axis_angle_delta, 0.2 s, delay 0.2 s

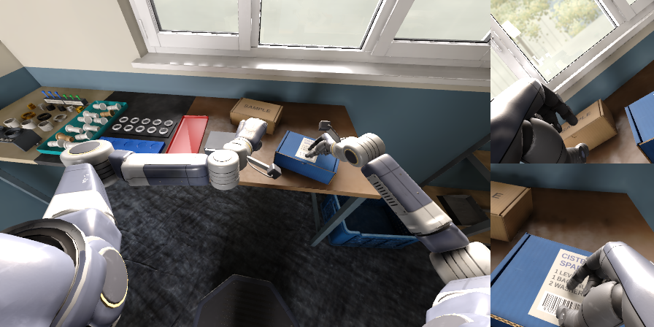R 608 -148 88, 17 47 -86, 95 -31 2, 12, tips 15 28 124, 15 65 125, 6 44 74, -9 41 66, -21 39 59. L 542 35 185, 62 -14 -77, -75 17 -64, 14, tips 15 -26 124, 15 -67 126, 7 -43 74, -10 -41 66, -21 -40 59. Base. Head 10 50. Camera 107 13 574, 63 11 -77, 17 -99 0

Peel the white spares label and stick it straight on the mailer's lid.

right position: -0.1 0.0 0.0; rotation: -0.11 0.99 0.07 1.1; gripper: 3.4; thumb: -0.1 -1.7 0.1; index: -0.2 1.8 0.0; middle: 0.0 0.0 0.0; ring: 0.0 0.0 0.0; little: 0.0 0.0 0.0
left position: 0.1 0.0 -0.1; gripper: 3.1; thumb: 0.0 1.2 0.0; index: 0.0 -1.2 -0.1; middle: 0.0 0.0 0.0; ring: 0.0 0.0 0.0; little: 0.0 0.0 0.0
base: 0.0 0.0 0.0
head: -0.1 0.0
